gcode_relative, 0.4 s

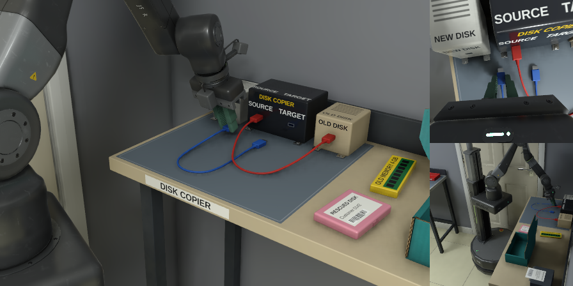R 569 169 29, 36 10 -93, 27 -96 0, 17. Camera -3 -680 454, 49 77 -42, 85 -53 0

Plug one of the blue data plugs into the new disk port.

G91 G1 X-6.4 Y43.3 Z26.1 A0.3 B0.1 C2.7 S0.0
